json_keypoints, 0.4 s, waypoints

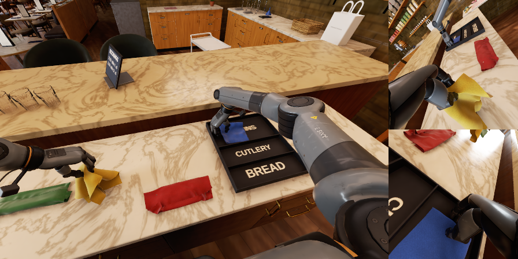R 649 -311 29, -1 -35 -94, 0 94 -35, 22, tips 17 27 124, 25 66 125, 6 66 125, -14 66 121. L 472 273 164, 1 -1 -100, -47 88 -2, 0, tips 18 -43 121, 24 -57 124, 6 -58 124, -13 -54 121. Base. Head -14 46. Camera 129 -20 643, 68 -17 -72, -25 -97 0
{"right": {"points": [651.2, -269.6, 141.7, 649.4, -331.1, 36.4, 649.3, -291.3, 21.8], "thumb": [16.9, 27.2, 123.6], "index": [25.3, 66.4, 124.8], "middle": [5.6, 65.8, 124.7], "ring": [-14.3, 66.5, 121.2]}, "left": {"points": [470.0, 274.9, 283.8, 467.0, 282.3, 163.6, 476.4, 264.6, 164.0], "thumb": [17.5, -42.9, 120.6], "index": [24.4, -57.0, 123.6], "middle": [5.6, -57.8, 123.6], "ring": [-13.2, -53.8, 120.9]}, "base": [0.0, 0.0, 0.000], "head": [-0.249, 0.799]}

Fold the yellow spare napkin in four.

{"right": {"points": [650.5, -269.3, 143.5, 648.8, -330.7, 38.3, 648.7, -291.0, 23.6], "thumb": [16.8, 26.5, 123.2], "index": [25.4, 66.6, 124.4], "middle": [5.6, 65.7, 124.8], "ring": [-14.8, 66.5, 121.2]}, "left": {"points": [469.8, 274.9, 283.9, 466.9, 282.3, 163.7, 476.3, 264.6, 164.1], "thumb": [20.5, -61.9, 111.6], "index": [23.4, -43.9, 118.3], "middle": [5.6, -51.0, 120.5], "ring": [-13.2, -53.6, 120.8]}}
